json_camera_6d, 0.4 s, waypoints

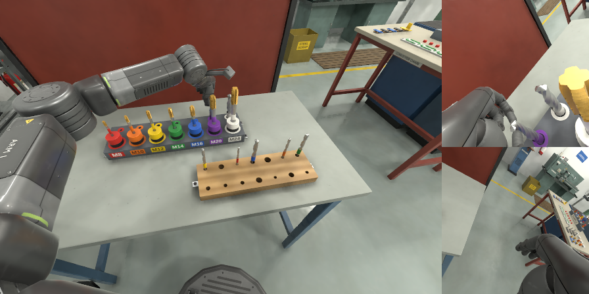R 557 8 217, 1 66 75, 18 -74 65, 96, tips 15 -12 123, 21 106 124, 4 106 125, -13 107 122, -28 104 102. L -41 -172 688, 3 63 78, -18 77 -62, 5, tips 18 -32 107, 18 -59 108, 7 -45 63, -11 -42 56, -22 -42 51. Base. Head 11 46. Camera 527, -1 -66 -75
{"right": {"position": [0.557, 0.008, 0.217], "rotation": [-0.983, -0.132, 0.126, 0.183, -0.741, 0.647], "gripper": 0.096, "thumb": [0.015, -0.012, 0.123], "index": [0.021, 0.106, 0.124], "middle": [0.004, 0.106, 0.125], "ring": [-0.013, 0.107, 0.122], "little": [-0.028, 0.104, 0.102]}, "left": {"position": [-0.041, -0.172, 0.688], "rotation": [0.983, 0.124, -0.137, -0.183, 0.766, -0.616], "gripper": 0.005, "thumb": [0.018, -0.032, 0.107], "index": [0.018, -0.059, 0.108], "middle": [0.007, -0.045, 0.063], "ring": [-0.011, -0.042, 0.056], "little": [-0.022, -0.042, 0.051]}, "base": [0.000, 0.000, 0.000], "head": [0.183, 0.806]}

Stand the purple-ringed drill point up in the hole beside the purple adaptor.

{"right": {"position": [0.558, 0.008, 0.218], "rotation": [-0.983, -0.131, 0.127, 0.182, -0.738, 0.649], "gripper": 0.096, "thumb": [0.015, -0.012, 0.123], "index": [0.021, 0.106, 0.124], "middle": [0.004, 0.106, 0.125], "ring": [-0.013, 0.107, 0.122], "little": [-0.028, 0.104, 0.102]}, "left": {"position": [-0.041, -0.172, 0.688], "rotation": [0.983, 0.124, -0.137, -0.183, 0.765, -0.617], "gripper": 0.004, "thumb": [0.018, -0.031, 0.107], "index": [0.018, -0.060, 0.108], "middle": [0.007, -0.044, 0.063], "ring": [-0.010, -0.042, 0.057], "little": [-0.022, -0.042, 0.051]}, "base": [0.000, 0.000, 0.000], "head": [0.201, 0.804]}
